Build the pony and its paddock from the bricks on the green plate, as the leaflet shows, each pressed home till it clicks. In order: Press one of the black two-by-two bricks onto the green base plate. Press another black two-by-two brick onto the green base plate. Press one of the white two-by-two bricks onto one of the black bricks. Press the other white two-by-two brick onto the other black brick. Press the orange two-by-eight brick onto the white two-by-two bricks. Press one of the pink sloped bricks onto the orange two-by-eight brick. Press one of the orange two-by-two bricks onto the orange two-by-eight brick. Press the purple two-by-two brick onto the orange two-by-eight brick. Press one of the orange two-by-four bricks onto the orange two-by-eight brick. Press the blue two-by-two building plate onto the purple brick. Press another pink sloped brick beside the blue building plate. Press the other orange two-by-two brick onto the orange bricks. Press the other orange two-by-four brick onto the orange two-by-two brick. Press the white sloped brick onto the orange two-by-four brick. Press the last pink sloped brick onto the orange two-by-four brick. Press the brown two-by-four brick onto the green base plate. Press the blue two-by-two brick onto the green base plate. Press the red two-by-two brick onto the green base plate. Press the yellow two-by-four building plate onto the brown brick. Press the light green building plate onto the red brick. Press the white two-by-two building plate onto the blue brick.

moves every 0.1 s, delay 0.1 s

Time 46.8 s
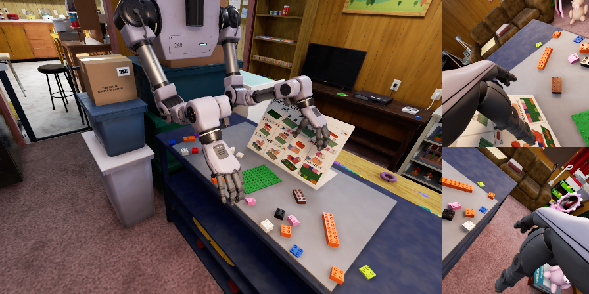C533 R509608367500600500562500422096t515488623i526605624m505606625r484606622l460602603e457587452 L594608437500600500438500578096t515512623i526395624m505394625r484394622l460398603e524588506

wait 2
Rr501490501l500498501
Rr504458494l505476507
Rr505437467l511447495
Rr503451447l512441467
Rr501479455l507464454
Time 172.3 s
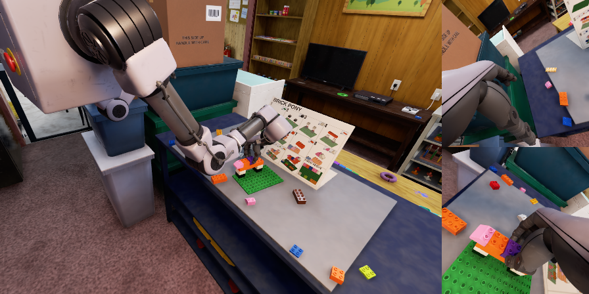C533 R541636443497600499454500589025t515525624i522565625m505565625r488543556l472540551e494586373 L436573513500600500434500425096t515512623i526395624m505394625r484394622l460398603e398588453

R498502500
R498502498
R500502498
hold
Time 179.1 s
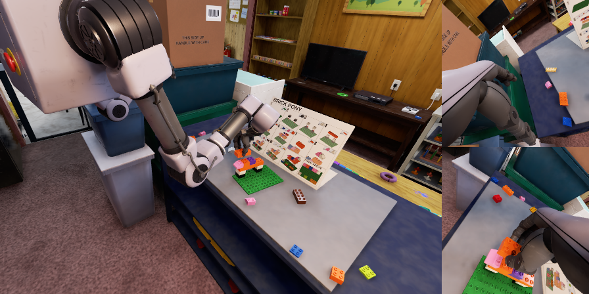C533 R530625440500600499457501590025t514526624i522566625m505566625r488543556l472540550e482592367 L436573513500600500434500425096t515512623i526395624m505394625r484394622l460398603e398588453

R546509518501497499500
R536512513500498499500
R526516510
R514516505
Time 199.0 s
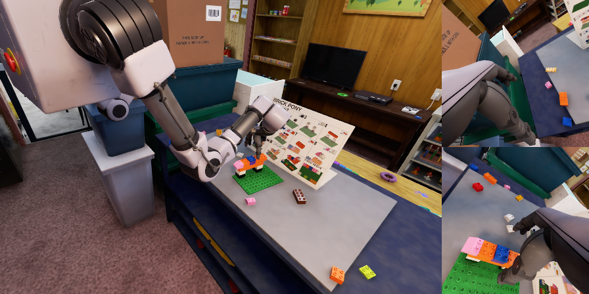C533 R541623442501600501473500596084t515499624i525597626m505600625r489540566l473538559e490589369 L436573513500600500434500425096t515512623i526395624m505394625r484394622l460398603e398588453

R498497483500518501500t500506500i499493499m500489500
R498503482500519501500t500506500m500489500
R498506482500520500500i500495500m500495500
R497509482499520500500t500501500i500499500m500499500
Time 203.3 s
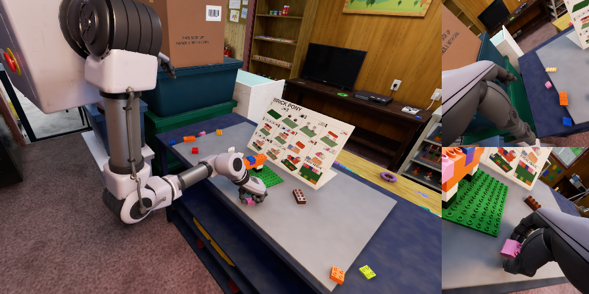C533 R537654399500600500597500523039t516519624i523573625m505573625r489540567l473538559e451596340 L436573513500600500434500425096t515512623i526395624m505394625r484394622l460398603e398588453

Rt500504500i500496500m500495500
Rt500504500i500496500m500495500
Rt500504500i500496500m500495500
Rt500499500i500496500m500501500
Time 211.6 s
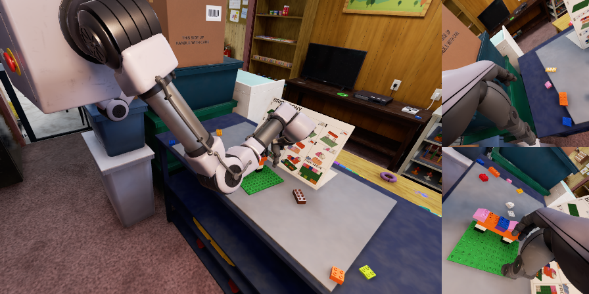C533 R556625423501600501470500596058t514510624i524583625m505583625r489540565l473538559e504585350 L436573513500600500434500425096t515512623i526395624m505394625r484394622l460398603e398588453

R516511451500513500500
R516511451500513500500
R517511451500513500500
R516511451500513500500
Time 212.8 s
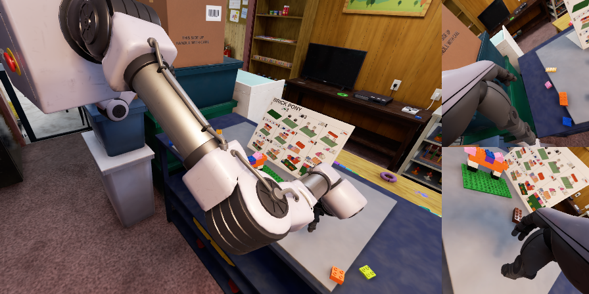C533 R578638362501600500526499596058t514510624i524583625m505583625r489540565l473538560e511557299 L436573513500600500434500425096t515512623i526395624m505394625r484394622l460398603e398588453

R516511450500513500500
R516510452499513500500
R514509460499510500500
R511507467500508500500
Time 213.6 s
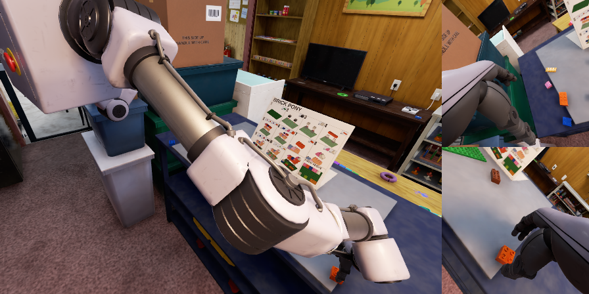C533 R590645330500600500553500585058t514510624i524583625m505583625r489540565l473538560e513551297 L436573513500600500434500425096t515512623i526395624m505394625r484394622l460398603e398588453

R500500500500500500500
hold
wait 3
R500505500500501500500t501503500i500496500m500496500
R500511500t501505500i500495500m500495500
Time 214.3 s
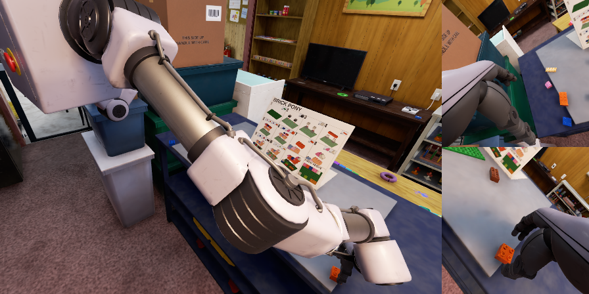C533 R590645330500600500553500585058t514510624i524583625m505583625r489540565l473538560e513551297 L436573513500600500434500425096t515512623i526395624m505394625r484394622l460398603e398588453

R500515501500501500500i500495500m500495500
R501515501t500504500i500495500m500495500
R501513501t500504500i500495500m500495500
R500509501t500504500i500495500m500495500
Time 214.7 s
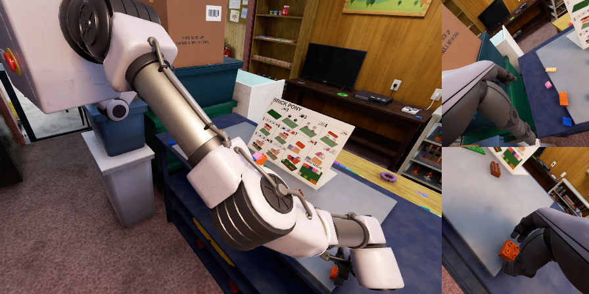C533 R590651330500600500554500584046t515515624i523576625m505576625r489540565l473538560e512557301 L436573513500600500434500425096t515512623i526395624m505394625r484394622l460398603e398588453

Rt500504500i500495500m500495500
Rt500504500i500495500m500495500
Rt500504500i500495500m500495500
Rt500505500i500495500m500495500
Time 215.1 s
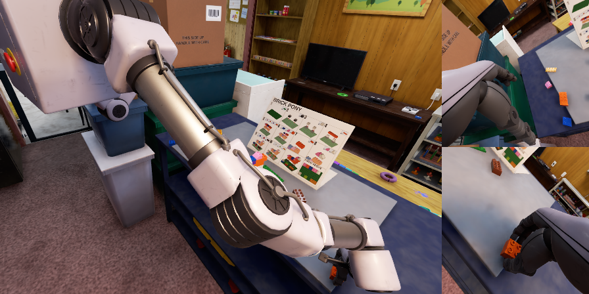C533 R590653330500600500554500584035t515520625i523570625m505570625r489540565l473538560e512559303 L436573513500600500434500425096t515512623i526395624m505394625r484394622l460398603e398588453

Rt500505500i500495500m500495500
Rt500505500i500495500m500495500
Rt500507498i500497499m500497498
Rt502522494i499491497m500491496r500500498l500500498
Rt503534487i499485494m500485493r500500497
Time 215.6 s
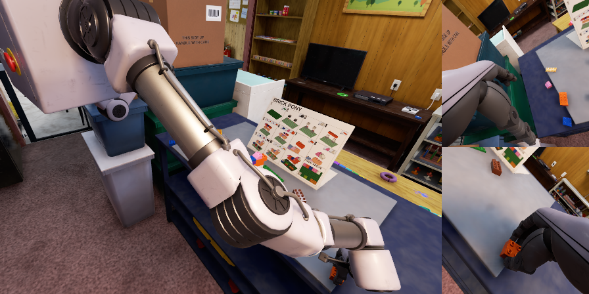C533 R590653330500600500554500584028t515523625i522566626m505566626r489540565l473538560e512559303 L436573513500600500434500425096t515512623i526395624m505394625r484394622l460398603e398588453

Rt504536486i499482494m500483493r500500497l500500497
Ri498481493m500482492r500500497
Rr500500497l500500498
Rr500500497l500500498
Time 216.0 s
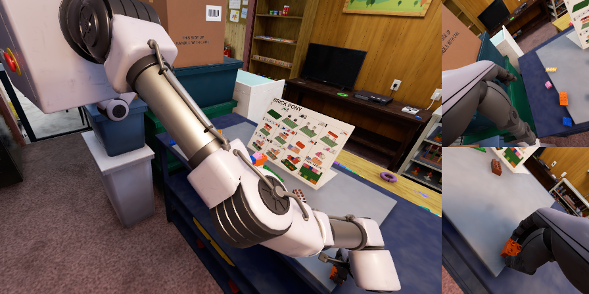C533 R590653330500600500554500584025t515525624i522566625m505566625r489540562l473538557e512559303 L436573513500600500434500425096t515512623i526395624m505394625r484394622l460398603e398588453

R500496500r500501497l500500498
R500491499
R500484499r500501498l500501498
R501479500
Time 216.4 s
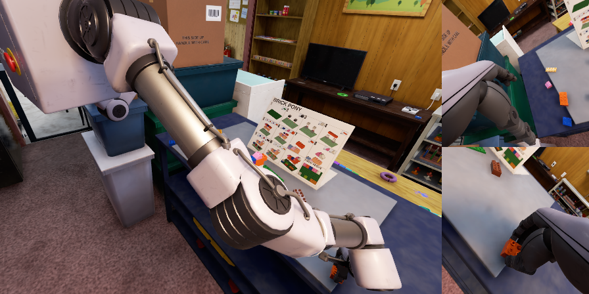C533 R590651330500600500554500584025t515525624i522566625m505566625r488541558l473538554e512558301 L436573513500600500434500425096t515512623i526395624m505394625r484394622l460398603e398588453

R500478500
R500481500500500501500r500501499l500501498
R500488500
hold
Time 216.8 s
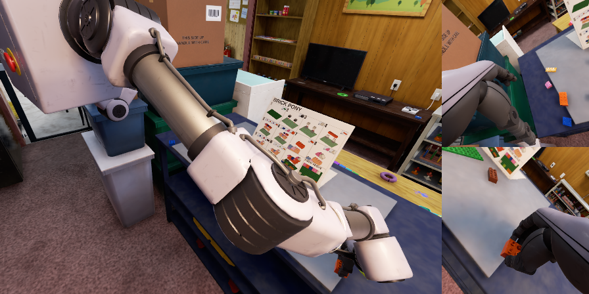C533 R590643330500600500554500584025t515525624i522566625m505566625r488542557l473539552e514548295 L436573513500600500434500425096t515512623i526395624m505394625r484394622l460398603e398588453

hold
hold
R500500500
hold
B500501504
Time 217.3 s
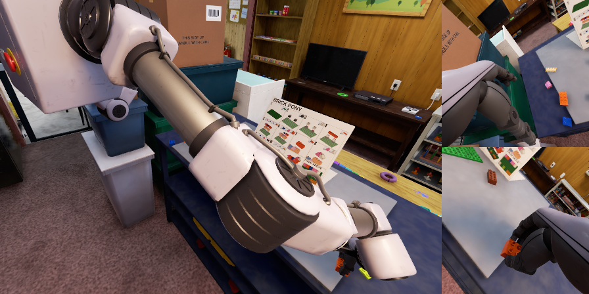C533 R590642330500600500554500584025t515525624i522566625m505566625r488542556l472540551e514547295 L436573513500600500434500425096t515512623i526395624m505394625r484394622l460398603e398588453

B498503514
B494507528
B491510543
B488513555
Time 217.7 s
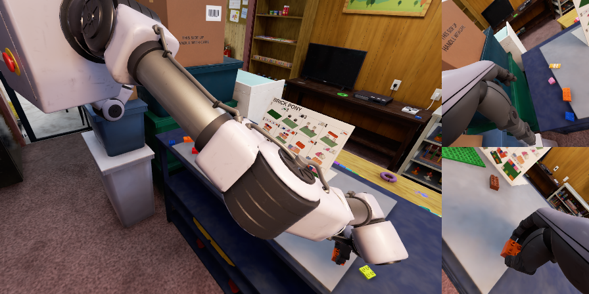C533 R590642340500600500549500587025t515525624i522566625m505566625r488542556l472540551e516547299 L426573514500600500439500421096t515512623i526395624m505394625r484394622l460398603e393588453

B486515566
B485516571
B484516575
B485516573
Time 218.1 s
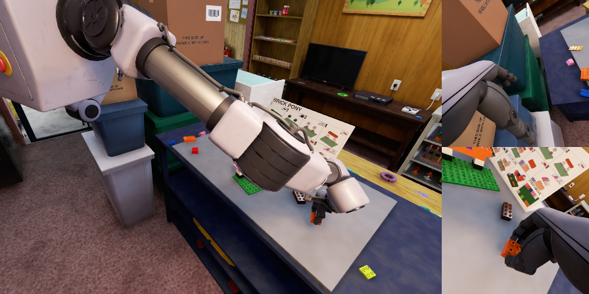C533 R586642375500600500531500595025t515525624i522566625m505566625r488542556l472540551e521547319 L391573514500600500455500411096t515512623i526395624m505394625r484394622l460398603e372588448

B486516570
B487514564
B489512553
B491509542
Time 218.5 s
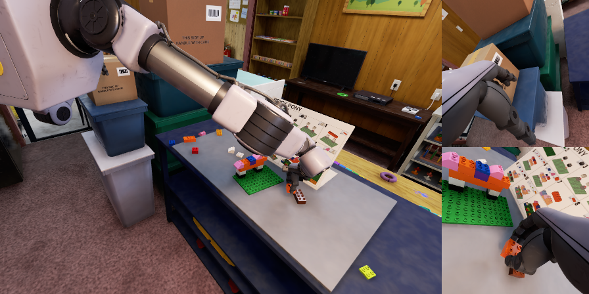C533 R574642409500600499512501599025t515525624i522566625m505566625r488542556l472540551e522547342 L356573507500600500474500404096t515512623i526395624m505394625r484394622l460398603e350589438

B494506528
B498503512
hold
R500500500501500500500
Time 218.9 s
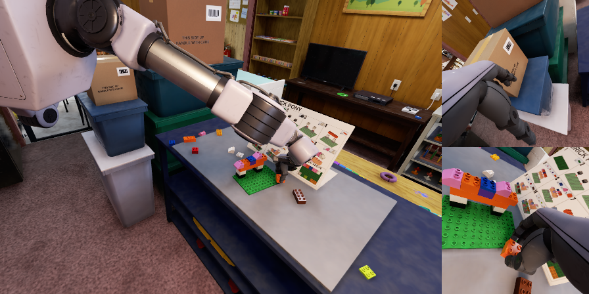C533 R569642420500600499505501600025t515525624i522566625m505566625r488542556l472540551e521547352 L344573503500600500481500402096t515512623i526395624m505394625r484394622l460398603e341589432

hold
hold
hold
R502498505500498500500
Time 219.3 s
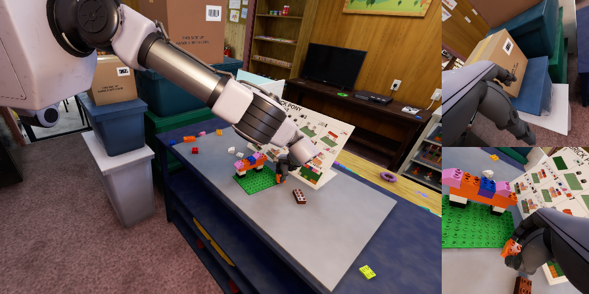C533 R569642420500600500505500600025t515525624i522566625m505566625r488542556l472540551e521547352 L345573503500600500480500402096t515512623i526395624m505394625r484394622l460398603e341588432

R504496510500496500500
R505492518500493500500
R506489524500490500500
R505484533500487500500
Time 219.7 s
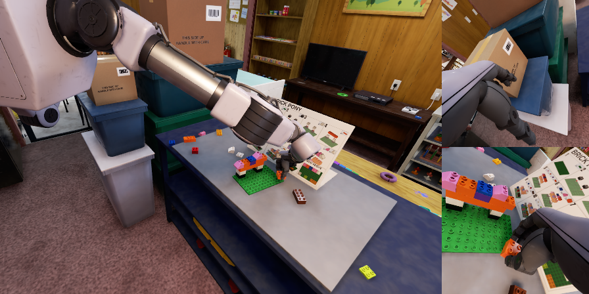C533 R571640425500600500498500600025t515525624i522566625m505566625r488542556l472540551e520550355 L344573503500600500480500402096t515512623i526395624m505394625r484394622l460398603e341588432

R500481537500485500500
R492479537500484500500
R485479535500484500500
R477480531500484500500
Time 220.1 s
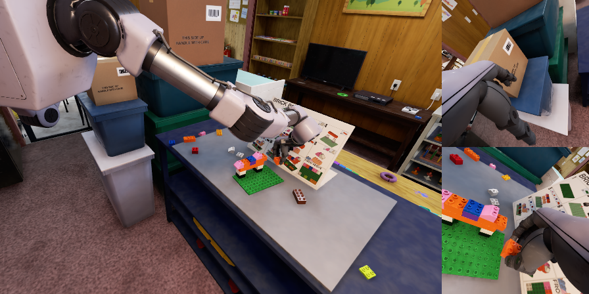C533 R569632441500600500476500597025t515525624i522566625m505566625r488542556l472540551e519555368 L344573503500600500480500402096t515512623i526395624m505394625r484394622l460398603e341588432

R472484525500485500500
R473492518500487500500
R477500513500490500500
R486506507500494500500
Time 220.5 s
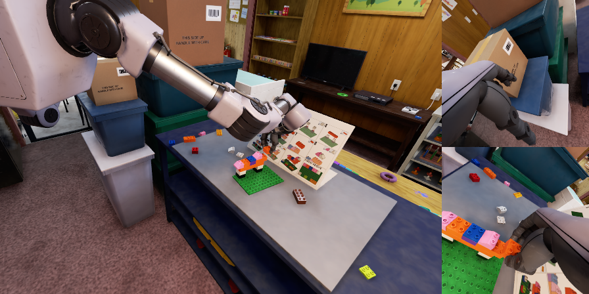C533 R558626450500600500456500590025t515525624i522566625m505566625r488542556l472540551e518557372 L344573503500600500480500402096t515512623i526395624m505394625r484394622l460398603e341588432

R494510502
R499507500500499501500
R500502500
R500500500500500500500
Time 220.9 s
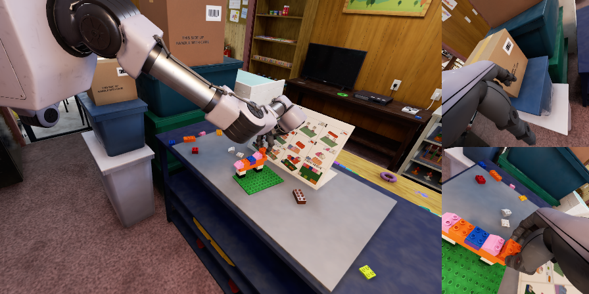C533 R555629451500600500453500588025t515525624i522566625m505566625r488542556l472540551e516560374 L344573503500600500480500402096t515512623i526395624m505394625r484394622l460398603e341588432

hold
R500500500
Rt506535486r500501499l500501499
hold
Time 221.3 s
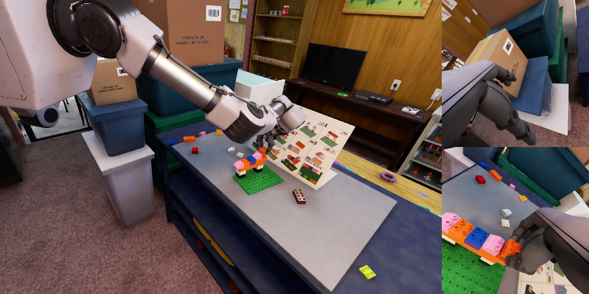C533 R555629451500600500453500588025t515525624i522566625m505566625r488542556l472540551e516560374 L344573503500600500480500402096t515512623i526395624m505394625r484394622l460398603e341588432

R501500499
R502500499
hold
hold
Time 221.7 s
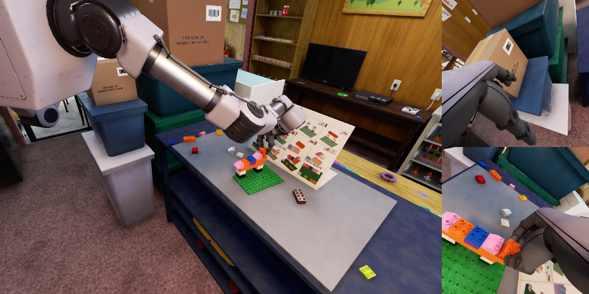C533 R556629451500600500453500588025t517525624i522566625m505565625r488543555l472541550e516559375 L344573503500600500480500402096t515512623i526395624m505394625r484394622l460398603e341588432

hold
R498503499499497500500t503535486m500483493
R497506498498494500500
R497506499499495500500
R498504499
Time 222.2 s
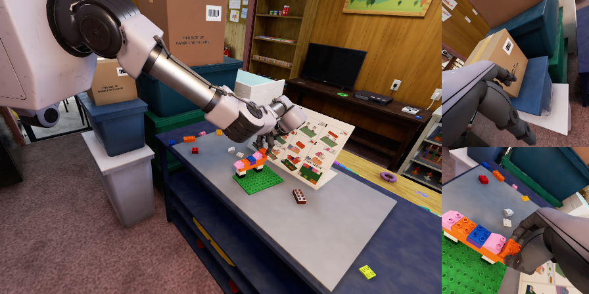C533 R555630450500600499449501586025t517525624i522566625m505565625r488543555l472541550e516560376 L344573503500600500480500402096t515512623i526395624m505394625r484394622l460398603e341588432

R499502498
R500501498
R501501500
R502501501
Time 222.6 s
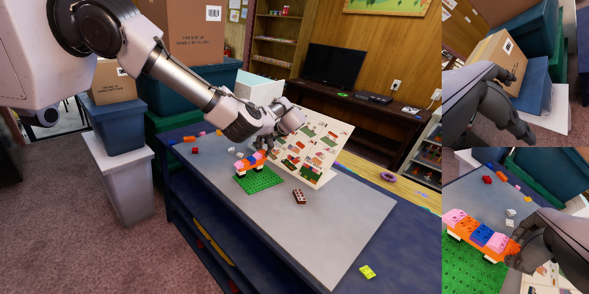C533 R555631450500600499447501585025t517525624i522566625m505565625r488543555l472541550e516561377 L344573503500600500480500402096t515512623i526395624m505394625r484394622l460398603e341588432

R500501502t502535486
R498501502
R497501500
R498501498
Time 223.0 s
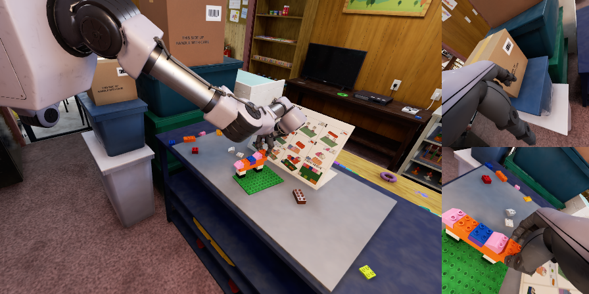C533 R555631450500600499448501585025t515525624i522565625m505565625r488543555l472541550e515561378 L344573503500600500480500402096t515512623i526395624m505394625r484394622l460398603e341588432

R500501497
R502502498
R501503499
R499505499
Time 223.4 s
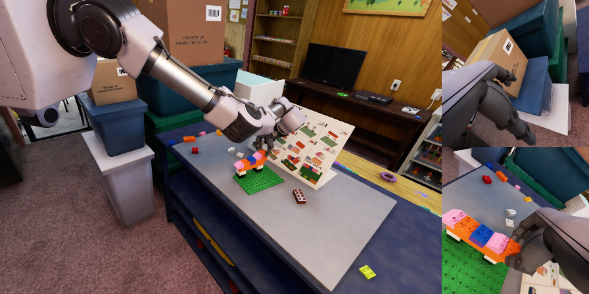C533 R555632450500600499448501585025t515525624i522566625m505565625r488543555l472541550e515561377 L344573503500600500480500402096t515512623i526395624m505394625r484394622l460398603e341588432

R499507499
R499509498
hold
hold
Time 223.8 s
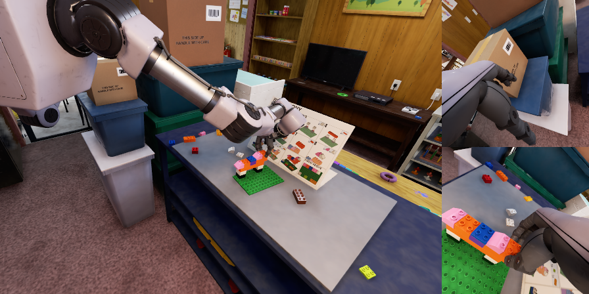C533 R555633450500600499448501585025t516525624i522565625m505565625r488543555l472541550e515561377 L344573503500600500480500402096t515512623i526395624m505394625r484394622l460398603e341588432

hold
R499503499t501519495i499490497m500491497
R499501500500500500500t500501500i500499500m500499500
R500501500t500499500i500501500m500501500
R500500500
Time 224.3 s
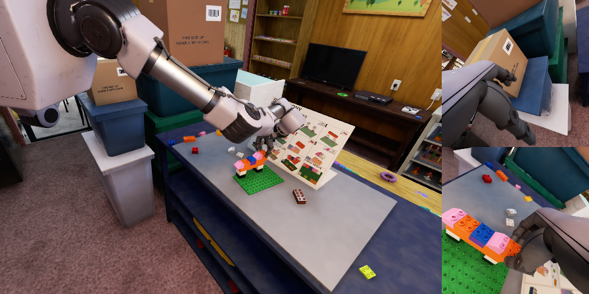C533 R555632450500600499448501585028t516523625i522566625m505566625r488543555l472541550e515561377 L344573503500600500480500402096t515512623i526395624m505394625r484394622l460398603e341589432

Rt500500499i500501500m500501500
R500499500i500501500m500501500
R499493500t500496500i500505500m500505500r500500501
R498486501t500494500i501509500m500508500r500498505l500499504
R491479507500501500500t499492500i501511500m500510500r500499505l501498506
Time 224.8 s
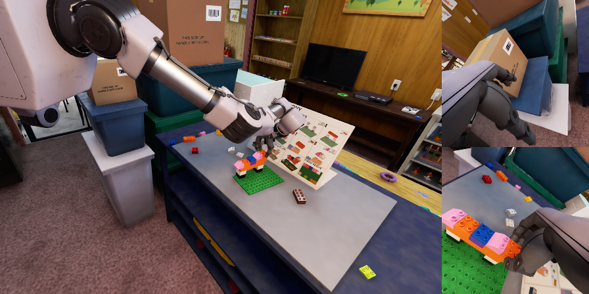C533 R554632450500600499448501585032t516521624i522569625m505568625r488543556l472541550e515561376 L344573503500600500480500402096t515512623i526395624m505394625r484394622l460398603e341588432

R482477513500502500500t499492500i501511500m500511500r500499505l501498506
R469485521500502500500t499493500m500509500r500499505l500498505
R459495528500503500500t500496500m500505500r500499505
R454506532501504500500r500499504l500500502
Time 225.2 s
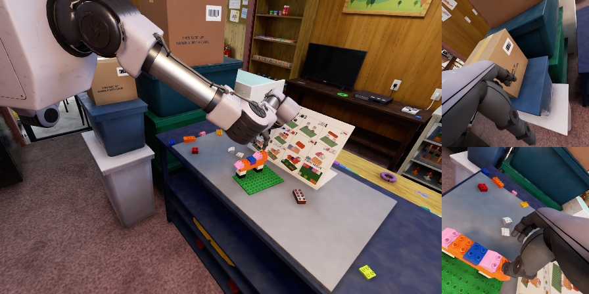C533 R547623455500600499449501586055t515512624i524582625m505582625r489541562l473538557e517559371 L345573503500600500480500402096t515512623i526395624m505394625r484394622l460398603e341588432

R453511532501504500500
R455513531500504500500
R455513532500504500500
R455513532501504500500
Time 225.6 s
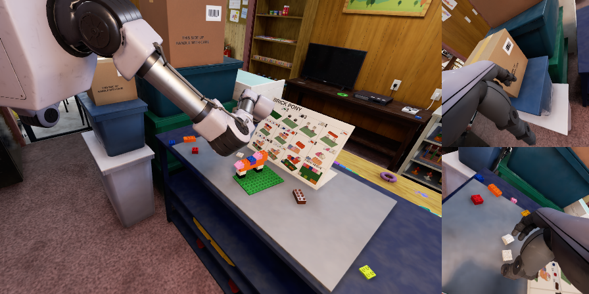C533 R527627468500600499455501589058t515510624i524583625m505583625r489540566l473538559e506572375 L344573503500600500480500402096t515512623i526395624m505394625r484394622l460398603e341588432

R455513531501503500500
R455514531500503500500
R454513532500504500500
R455513531500504500500
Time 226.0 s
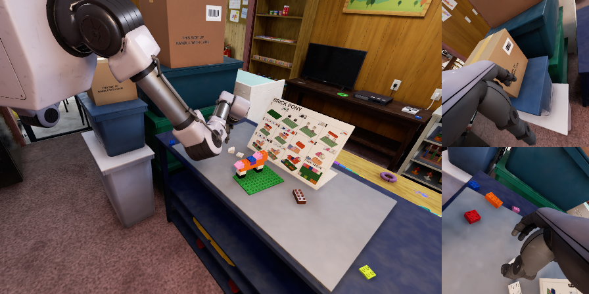C533 R508633481500600500459500591058t515510624i524583625m505583625r489540566l473538559e488584386 L344573503500600500480500402096t515512623i526395624m505394625r484394622l460398603e341588432

R455513530500504500500
R455513531501504500500
R455513531501504499500
R455514531500503499500
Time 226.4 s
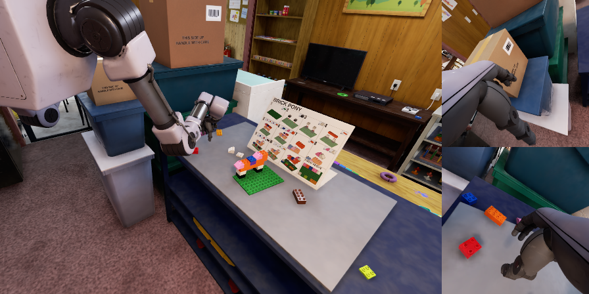C533 R488638494499600500465500594058t515510624i524583625m505583625r489540566l473538559e469590398 L344573503500600500480500402096t515512623i526395624m505394625r484394622l460398603e341588432

R455513531500503500500
R461511527500503500500
R470509521500503500500
R480506514
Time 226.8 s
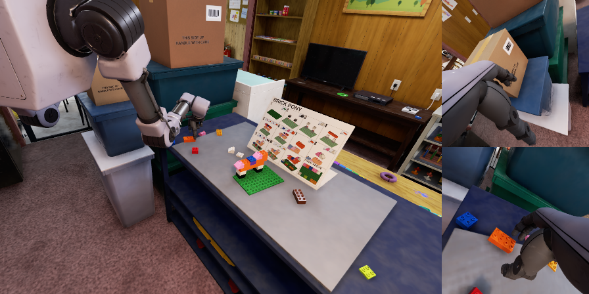C533 R470644506500600499470500595058t515510624i524583625m505583625r489540566l473538559e452589409 L344573503500600500480500402096t515512623i526395624m505394625r484394622l460398603e341588432

R487504509501501499500
R493502504
R497501501
hold
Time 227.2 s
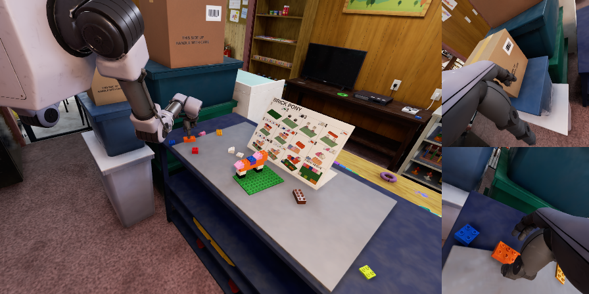C533 R463646510500600500471500596058t515510624i524583625m505583625r489540566l473538559e446588412 L344573503500600500480500402096t515512623i526395624m505394625r484394622l460398603e341588432

hold
R501505500500500501500t500503500i500498500m500498500
R502510500t500506500i500495500m500495500
R502514501m500495500
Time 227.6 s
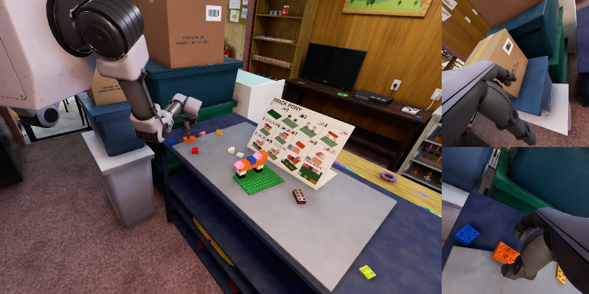C533 R463646510500600500472500596057t515510624i524583625m505583625r489540566l473538559e447588412 L344573503500600500480500402096t515512623i526395624m505394625r484394622l460398603e341588432

R500515501t500505500i500495500m500495500
R499512500t500504500i500495500m500495500
R500508500t500504500i500495500m500495500
Rt500503500i500495500m500495500
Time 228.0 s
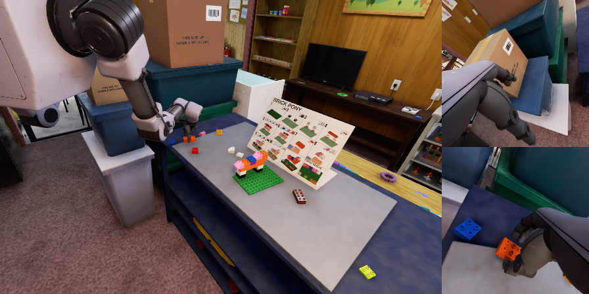C533 R463652511500600500471500596044t515517624i523576625m505576625r489540566l473538559e448587414 L344573503500600500480500402096t515512623i526395624m505394625r484394622l460398603e341588432

R500501500t500503500i500495500m500495500
Rt500503500i500495500m500495500
Rt500503500i500495500m500495500
Rt500504500i500495500m500495500
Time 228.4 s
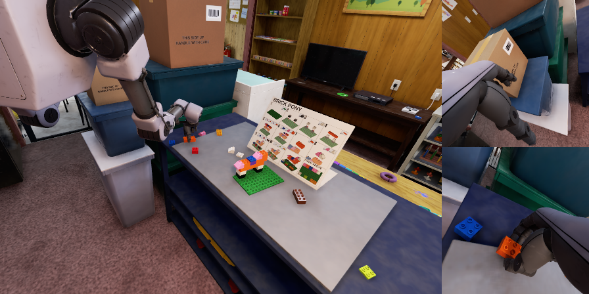C533 R463653511500600500472500596034t515521624i523570625m505570625r489540566l473538559e448587414 L344573503500600500480500402096t515512623i526395624m505394625r484394622l460398603e341588432

Rt500504500i500495500m500495500
Rt500499500i500498500m500499500
Rt501513497i500494498m500494497r500500499l500500499
Rt502527492i499488496m500488494r500500497l500500497
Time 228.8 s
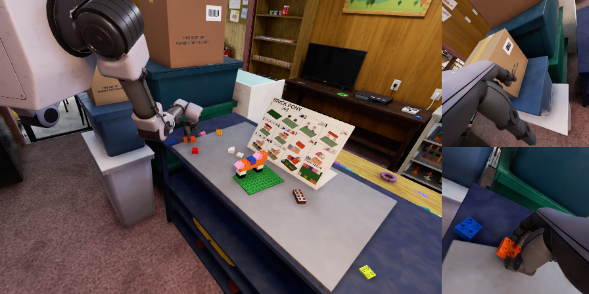C533 R463653511500600500472500596029t515521624i522566626m505566626r489540566l473538559e448587414 L344573503500600500480500402096t515512623i526395624m505394625r484394622l460398603e341588432

Rt504537486i499484494m500484492
Ri499484494m500484493r500500497l500500498
Ri499482494m500483493r500500497l500500498
R500499500r500500497l500500498
R501493499r500500497l500500498
